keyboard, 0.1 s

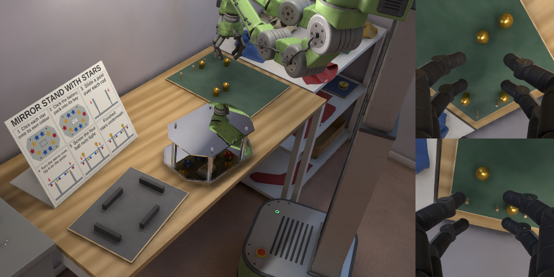R 160 1000 1923, 0 100 -1, -36 0 -93, 42, tips 18 -29 147, 18 29 146, -18 29 147, -18 -29 147. L 161 1000 1737, 0 100 0, -98 0 -20, 42, tips 18 29 146, 18 -29 146, -18 -29 147, -18 29 147. Base. Camera 1172, 5 64 77, 100 -8 0

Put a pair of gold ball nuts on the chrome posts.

B 0 -4 0.0
